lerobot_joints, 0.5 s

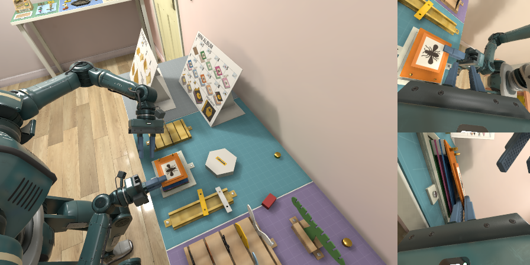R joints 3 14 -60 111 105 63 -19, 426 -25 43, 100 0 0, 0 13 99, 5. L joints 77 43 -84 99 -52 67 -36, 402 46 122, -34 -70 -63, -89 2 46, 26. Torso joints 356. Base. Camera 434 -433 711, 22 62 -75, 91 -40 -7
{"right_j1.pos": 3.4, "right_j2.pos": 14.2, "right_j3.pos": -60.3, "right_j4.pos": 111.4, "right_j5.pos": 105.3, "right_j6.pos": 63.3, "right_j7.pos": -19.3, "right_grip.pos": 5, "left_j1.pos": 77.5, "left_j2.pos": 43.2, "left_j3.pos": -84.0, "left_j4.pos": 98.6, "left_j5.pos": -51.6, "left_j6.pos": 66.6, "left_j7.pos": -35.8, "left_grip.pos": 24, "t1.pos": 356.3, "forward.pos": 0.0, "left.pos": 0.0, "turn_left.pos": 0.0}

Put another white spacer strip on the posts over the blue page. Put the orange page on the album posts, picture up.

{"right_j1.pos": 3.6, "right_j2.pos": 14.1, "right_j3.pos": -60.5, "right_j4.pos": 111.1, "right_j5.pos": 105.2, "right_j6.pos": 63.5, "right_j7.pos": -20.9, "right_grip.pos": 5, "left_j1.pos": 77.5, "left_j2.pos": 43.2, "left_j3.pos": -84.0, "left_j4.pos": 98.6, "left_j5.pos": -51.6, "left_j6.pos": 66.6, "left_j7.pos": -35.8, "left_grip.pos": 24, "t1.pos": 356.3, "forward.pos": -0.1, "left.pos": 0.0, "turn_left.pos": 0.0}
